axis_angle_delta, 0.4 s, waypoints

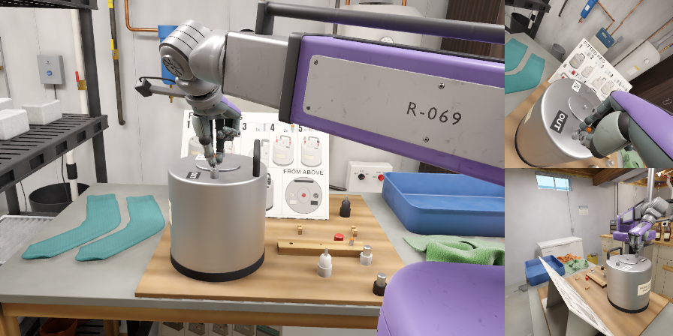R 478 449 270, 3 -9 -100, 99 -9 4, 0, tips 16 39 122, 24 53 121, 6 54 123, -8 29 66, -17 31 59. Base. Camera -218 324 490, 94 7 -32, 8 -100 3

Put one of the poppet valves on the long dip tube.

position: 0.0 -0.1 -0.9; thumb: 0.1 0.7 -0.2; index: -0.1 -0.3 -0.1; middle: 0.0 -0.4 -0.2; ring: -0.1 0.0 -0.2; little: 0.1 0.0 0.1
base: 0.0 0.0 0.0
